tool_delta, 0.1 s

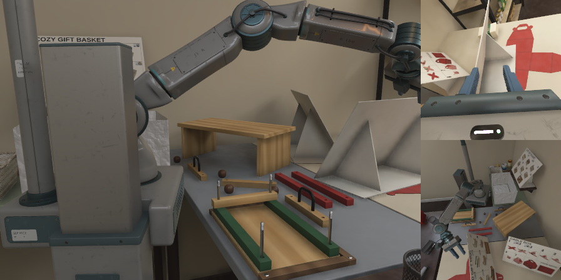R 556 68 916, 49 57 65, 57 35 -74, 45. Base. Camera 350, 0 20 98, 100 2 0

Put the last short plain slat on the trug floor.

R535482541495517516500 B500500500
